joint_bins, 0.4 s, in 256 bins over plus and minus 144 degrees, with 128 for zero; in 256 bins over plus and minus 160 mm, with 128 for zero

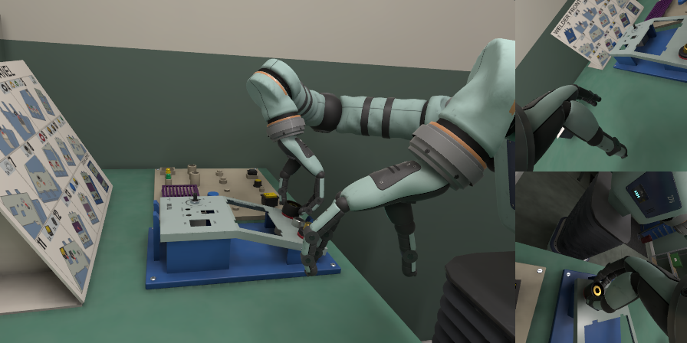R joints 87 61 -48 102 153 -117 -48, 501 -148 53, 24 2 -97, -83 52 -20, 24, tips 13 20 104, 20 57 105, 5 58 105. L joints 120 76 -83 132 98 -87 105, 504 133 103, 0 -1 -100, -99 15 0, 81, tips 13 10 103, 17 -88 105, 3 -88 105. Torso joints 103. Base. Camera 661 447 294, -15 -94 -29, -99 13 7

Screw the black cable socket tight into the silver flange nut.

115 137 138 141 104 159 152 29 128 134 125 127 126 128 128 124 126 128 128 128 128 128 128 128 255 128 128 128 128 128 128 128 128 128 127 128 128 128
